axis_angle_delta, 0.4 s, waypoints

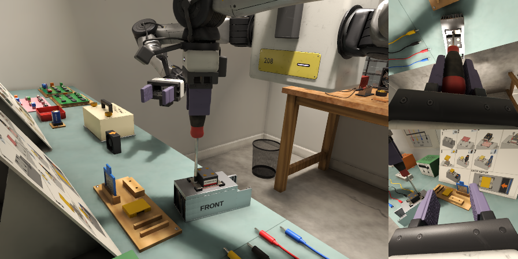R 462 -138 200, 82 57 -5, 57 -82 0, 52. L 507 107 234, 0 0 -100, -49 -87 0, 29. Camera 826 508 368, -58 -74 -34, -80 60 3

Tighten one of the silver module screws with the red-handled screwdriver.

right position: 0.0 0.0 0.0; rotation: -0.35 0.67 -0.66 0.3
left position: 0.0 0.1 -0.1; rotation: 0.00 0.00 -1.00 51.6; gripper: 0.0
